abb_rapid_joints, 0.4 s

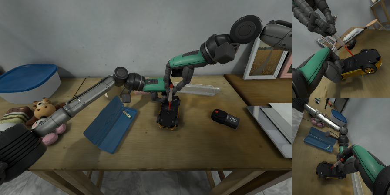R joints 114 48 -89 102 107 -53 -10, 554 -48 163, -2 13 -99, 47 88 11, 0, tips 14 42 122, 25 59 126, 6 49 123, -10 43 56, -22 41 51. L joints 74 25 -57 74 110 -54 -62, 613 -48 50, 7 -48 -87, -8 87 -49, 0, tips 21 -44 80, 17 -51 125, 6 -43 74, -10 -40 66, -23 -39 60. Torso joints 123. Base. Head 5 25. Camera 220 8 420, 74 7 -66, 8 -100 -2
T_ROB_R: MoveAbsJ [113.9,48.3,-88.7,102.0,107.3,-53.1,-10.1], vmax, fine, tool0;
T_ROB_R: g_MoveTo 0.0;
T_ROB_R: Set_thumb [13.8,42.1,122.2];
T_ROB_R: Set_index [24.6,58.6,126.3];
T_ROB_R: Set_middle [5.7,48.7,123.2];
T_ROB_R: Set_ring [-9.9,42.8,55.7];
T_ROB_R: Set_little [-21.6,41.4,51.1];
T_ROB_L: MoveAbsJ [74.2,24.8,-57.0,73.7,110.2,-53.7,-62.4], vmax, fine, tool0;
T_ROB_L: g_MoveTo 0.0;
T_ROB_L: Set_thumb [21.1,-43.9,80.3];
T_ROB_L: Set_index [16.7,-50.7,125.3];
T_ROB_L: Set_middle [5.9,-43.2,74.4];
T_ROB_L: Set_ring [-9.6,-40.5,66.2];
T_ROB_L: Set_little [-22.6,-39.1,59.6];
Set_torso [122.7];
Set_base [0.0,0.0,0.0];
Set_head [4.6,24.6];

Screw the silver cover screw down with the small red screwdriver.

T_ROB_R: MoveAbsJ [117.2,47.8,-92.2,102.9,105.0,-51.8,-3.4], vmax, fine, tool0;
T_ROB_R: Set_thumb [15.7,57.0,117.3];
T_ROB_R: Set_index [21.8,44.6,121.3];
T_ROB_R: Set_middle [5.7,45.2,122.3];
T_ROB_R: Set_ring [-10.2,42.8,55.9];
T_ROB_R: Set_little [-20.9,40.6,52.0];
T_ROB_L: MoveAbsJ [74.1,24.5,-57.3,73.0,109.9,-53.8,-62.6], vmax, fine, tool0;
T_ROB_L: Set_thumb [21.0,-44.0,80.3];
T_ROB_L: Set_index [16.7,-50.7,124.3];
T_ROB_L: Set_middle [6.2,-43.9,74.6];
T_ROB_L: Set_ring [-9.8,-39.7,66.7];
T_ROB_L: Set_little [-22.3,-38.4,60.3];
Set_torso [121.4];
Set_head [4.5,24.6];
